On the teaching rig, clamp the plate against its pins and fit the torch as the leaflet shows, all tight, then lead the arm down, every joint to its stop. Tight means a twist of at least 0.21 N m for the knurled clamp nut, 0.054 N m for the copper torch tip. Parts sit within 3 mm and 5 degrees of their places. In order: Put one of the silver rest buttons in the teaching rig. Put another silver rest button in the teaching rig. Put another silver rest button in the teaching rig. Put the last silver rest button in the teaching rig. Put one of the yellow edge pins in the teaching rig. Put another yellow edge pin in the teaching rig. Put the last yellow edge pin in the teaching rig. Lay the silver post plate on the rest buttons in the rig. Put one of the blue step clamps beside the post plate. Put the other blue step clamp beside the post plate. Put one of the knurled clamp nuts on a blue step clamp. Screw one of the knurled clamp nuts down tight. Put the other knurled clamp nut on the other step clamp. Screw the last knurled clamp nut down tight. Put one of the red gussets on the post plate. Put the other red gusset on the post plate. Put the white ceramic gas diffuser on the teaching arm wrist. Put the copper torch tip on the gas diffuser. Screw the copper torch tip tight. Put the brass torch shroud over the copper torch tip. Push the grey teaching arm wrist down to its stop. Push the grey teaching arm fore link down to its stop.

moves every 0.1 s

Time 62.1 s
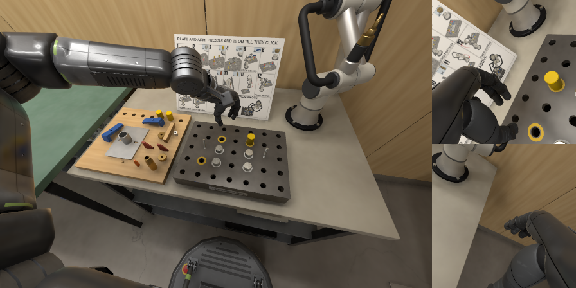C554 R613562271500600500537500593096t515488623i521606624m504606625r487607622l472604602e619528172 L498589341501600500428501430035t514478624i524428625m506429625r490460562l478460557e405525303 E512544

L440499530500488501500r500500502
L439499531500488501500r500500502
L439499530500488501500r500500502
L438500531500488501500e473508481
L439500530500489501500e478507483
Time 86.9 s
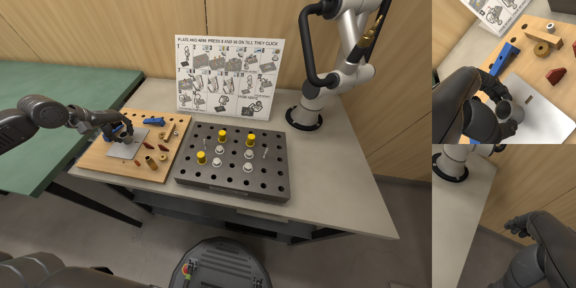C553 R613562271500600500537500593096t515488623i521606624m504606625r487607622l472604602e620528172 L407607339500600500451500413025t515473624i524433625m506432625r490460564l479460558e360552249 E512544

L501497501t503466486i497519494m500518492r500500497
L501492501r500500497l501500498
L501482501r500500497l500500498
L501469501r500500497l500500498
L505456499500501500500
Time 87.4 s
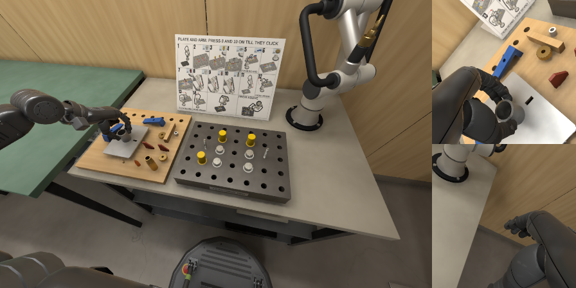C553 R613562271500600500537500593096t515488623i521606624m504606625r487607622l472604602e620528172 L407602339500600500451500413025t515473624i524433625m507433625r490460560l479460554e360552248 E512544

L512444497500505500500t504466486r500499497l500499498
L527447493500512500500
L546463489500520500500
L559482485500527500500r500499499l500499498
L565492484500530500500
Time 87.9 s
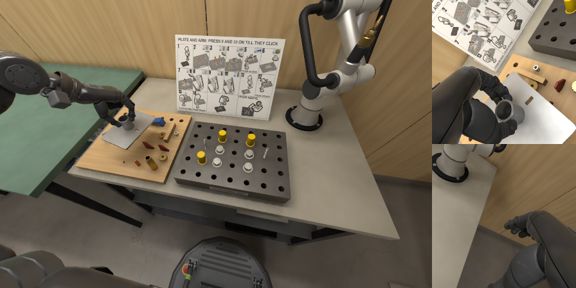C553 R613562271500600500537500593096t515488623i521606624m504606625r487607622l472604602e620528172 L423583335500600500430500428025t515473624i524434625m507433625r490459557l478459552e362548256 E512544

L566496483500530500500e512484535
L565497483499529500500r500499499e516482539
L565497483500530500500e520480542
L565498483500530499500e526482545
L565497483500530499500e531482545
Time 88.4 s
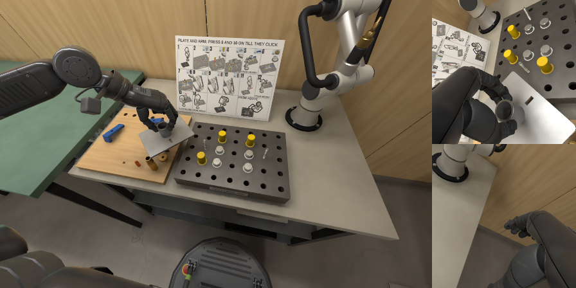C553 R613562271500600500537500593096t515488623i521606624m504606625r487607622l472604602e620529172 L456584326499600500404499474025t515473624i524434625m507433625r490458556l478458551e371540276 E512544

L564497483499529499500e538484547
L564496483500529499500e544488547
L564497483500530499500e550490546
L564498483500530499500e556494544
L563500483500529499500e560498540
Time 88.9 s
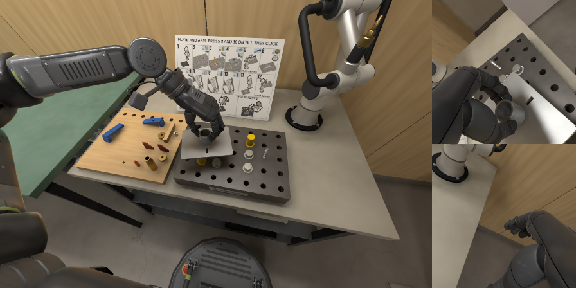C553 R613562271500600500537500593096t515488623i521606624m504606625r487607622l472604602e619528172 L489583317499600500403499526025t515473624i524434625m507433625r490458556l478458551e395533299 E512544

L552507485500524500500e553504531
L536515490500516499500e540509521
L517520494500508499500e521511511
L504516498500503499500e506509504
L498509499e501505501
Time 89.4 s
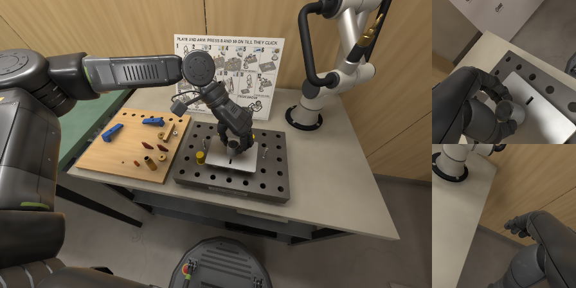C554 R613562271500600500537500593096t515488623i521606624m504606625r487607622l472604602e619528172 L505591313499600500413500550025t515473624i524434626m507433625r490458556l478458551e411537309 E512544

Lt505466486m499518493r499499500e500502500
hold
hold
hold
hold
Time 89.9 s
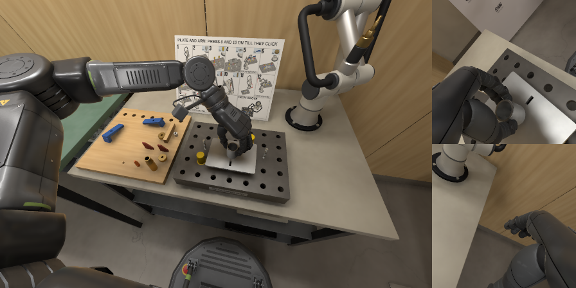C553 R613562271500600500537500593096t515488623i521606624m504606625r487607622l472604602e619529172 L505593313500600500413500550025t515473624i524434626m507433626r490457556l478458551e411538309 E512544

hold
L498496499
L497496498
hold
hold
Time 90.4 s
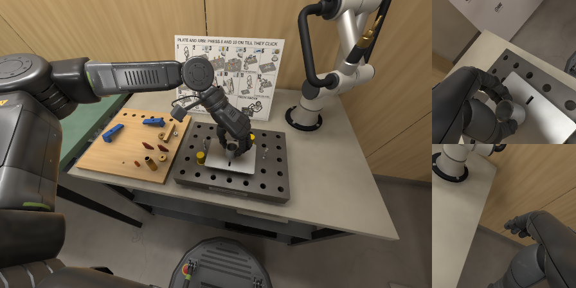C553 R613562271500600500537500593096t515488623i521606624m504606625r487607622l472604602e619529172 L504593313500600500413500550025t515473624i524433626m507433626r490457556l478458551e411538309 E512544

hold
L499498501
L498499502
L497501503
L497501504501499500500
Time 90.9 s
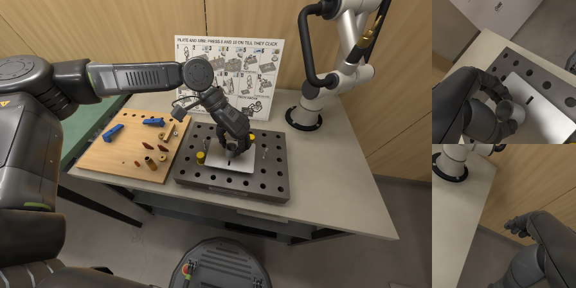C553 R613562271500600500537500593096t515488623i521606624m504606625r487607622l472604602e619528172 L504595314500600500413500550025t516473624i524433626m507433626r490457556l478458551e411539309 E512544

L497501504
L497500503
hold
L498497500
hold
hold
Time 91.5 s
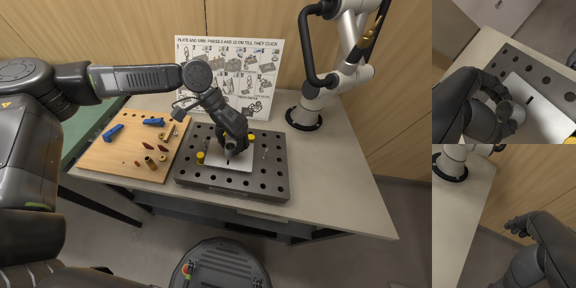C553 R613562271500600500537500593096t515488623i521606624m504606625r487607622l472604602e619529172 L503596315499600500413499549025t516473624i524433626m507433626r490457556l478458551e410540309 E512544

L499499500t502482495i499509498m499509497
Lt501500500i500501500m500501500
Lt500501500i500499500m500499500
Lt500501500i499498500m500498500
Lt500501500i499498500m500498500
Lt500502500i500498500m500497500
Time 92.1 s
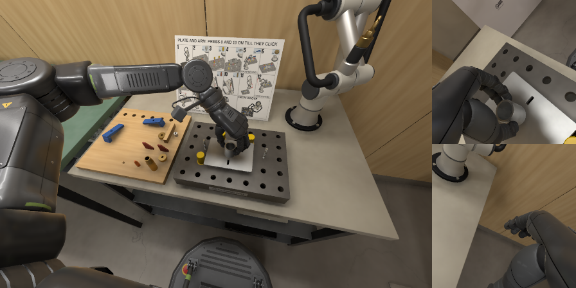C553 R613562271500600500537500593096t515488623i521606624m504606625r487607622l472604602e619529172 L504596316500600501413499549030t516476625i524431626m506431626r490457556l478458551e410540309 E512544

Lt500508499i500493499m500493499r500502503l500501503
Lt499508499i500492499m500492499r501503504
Li500494500r500502506l501502506
Lt500502500m500498500l501501503
Ll500500503
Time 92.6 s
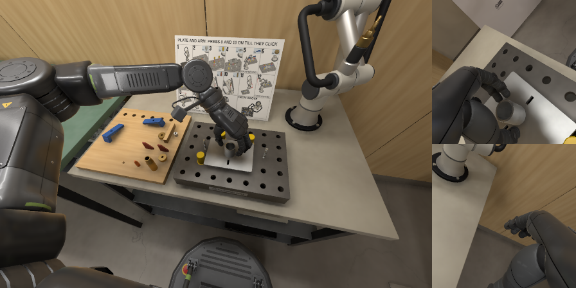C553 R613562271500600500537500593096t515488623i521606624m504606625r487607622l472604602e619529172 L503596316500600501413499549047t515484624i524423626m507422625r490460562l478460556e410540309 E512544

Lr500500502l500500502
L499496499r500500502
L499491499r500500502
L494484502500497500500r500500502l501500501
L487478508499491500500e488487493
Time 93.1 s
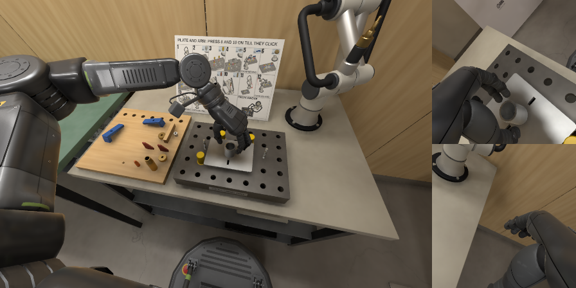C553 R613562271500600500537500593096t515488623i521606624m504606625r487607622l472604602e619528172 L502592316499600500411499546046t515484624i524423626m507423625r490460565l479460558e409539309 E512544

L473479517497481500500e472487485
L458487526496471500500l500501501e459492477
L446494533494463500500e453497471
L442498536494460500500
L442499536494459500500
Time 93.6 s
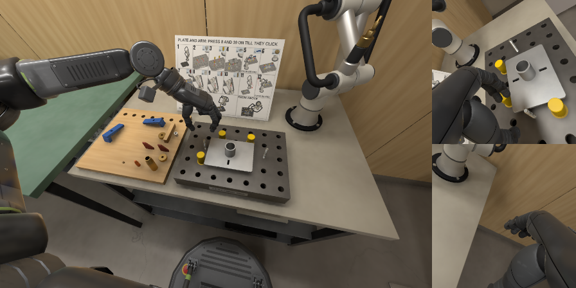C553 R613562271500600500537500593096t515488623i521606624m504606625r487607622l472604602e619529172 L480587331502600492400501492046t515484624i524423626m507423625r490460566l478461560e391535297 E512544

L442499537495459500500
L441499537495459498500e469501469
L441499537496459497500
L441499536496459496500
L441499536496459496500
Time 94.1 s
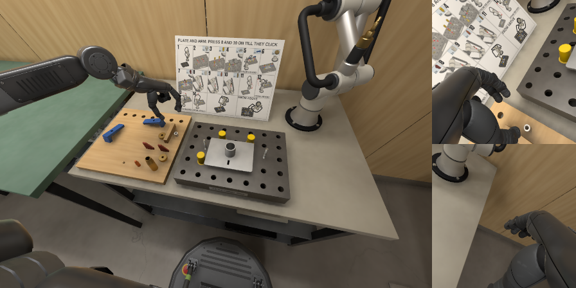C553 R613562271500600500537500593096t515488623i521606624m504606625r487607622l472604602e619529172 L450587350515598488431502427046t515484624i524423626m507423625r490460566l478461560e375538282 E512544

L442503535496460496500
L445511534497461496500
L457522527498469497500
L476532515499483499500e498504499
L491533506499494500500
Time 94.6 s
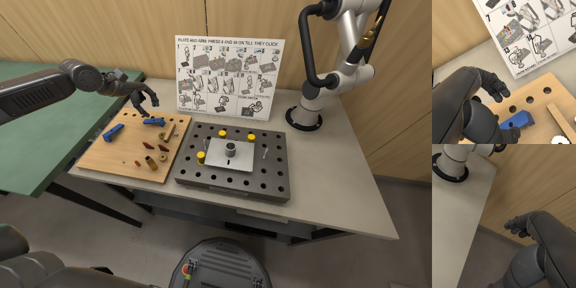C553 R613562271500600500537500593096t515488623i521606624m504606625r487607622l472604602e620528172 L430597362525597494475500403046t515484624i524423626m507423625r490460566l478461560e371541275 E512544

L499525502
L500515500
L500507499
L500501499
hold
hold
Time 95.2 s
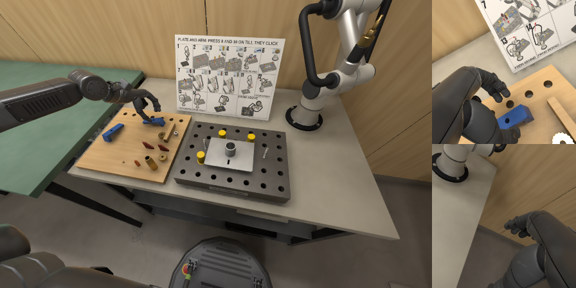C553 R613562271500600500537500593096t515488623i521606624m504606625r487607622l472604602e619528172 L430602363525597494475500403046t515484624i524423626m507423625r490460566l478461560e371542276 E512544

hold
hold
L501499500
L502500501
hold
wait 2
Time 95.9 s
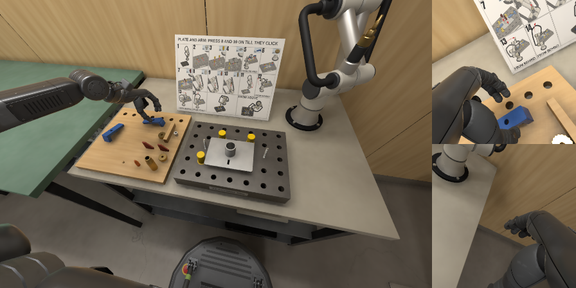C553 R613562271500600500537500593096t515488623i521606624m504606625r487607622l472604602e619528172 L430603363525597494475500403046t515484624i524423626m507423625r490460566l478461560e371542277 E512544

L499503498500499500500t500497500i500503500m500503500
L498508497t500495500i500506500m500505500
L498515497m500505500
L499518499t500496500
L499515500t500495499i499503499m500503499
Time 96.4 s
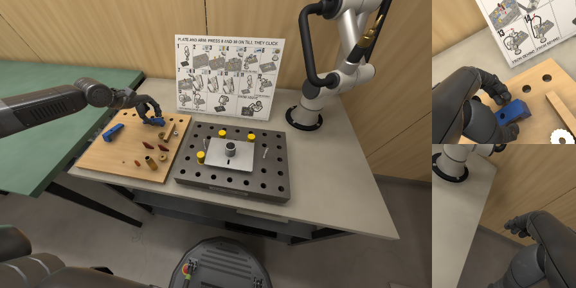C553 R613562271500600500537500593096t515488623i521606624m504606625r487607622l472604602e619528172 L430609362525597494476500403035t516479624i524429626m506428625r490460566l478461560e371544277 E512544

L500509500t499500500i500501500m500501500
Lt500498500i500502500m500502500
Lt500493499i500504499m500504499r500500498l501499498
Lt500500501i500499500m500499500r500500501l501500500
Lr500500501
